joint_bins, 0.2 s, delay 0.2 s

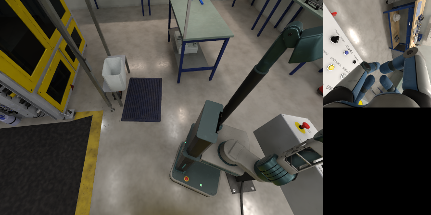R joints 21 -78 19 57 71 51 22, 645 188 392, 70 0 -71, 54 -65 54, 3, tips 0 -1 157, 21 0 125, 0 22 125, -21 0 124. Torso joints 593. Base. Camera -263 -352 985, -21 48 -85, 93 38 -1

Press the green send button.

141 138 129 128 118 148 127 4 128 128 128 128 128 128 128 128 128 128 128 128 128 128 128 128
